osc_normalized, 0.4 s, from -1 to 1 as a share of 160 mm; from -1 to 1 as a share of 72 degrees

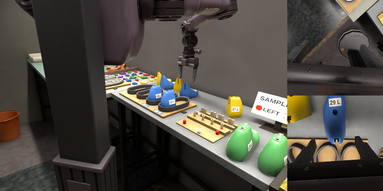R 558 -291 127, -1 0 -100, -57 -82 0, 84. L 482 358 329, 0 0 -100, 0 -100 0, 110. Base. Camera -569 -302 430, 91 22 -35, 23 -97 0

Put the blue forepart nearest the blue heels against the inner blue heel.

[-0.004, -0.003, -0.294, -0.006, -0.003, 0.006, -0.53, 0.000, 0.000, 0.000, 0.000, 0.000, 0.000, -1.00, 0.000, 0.000, 0.000]
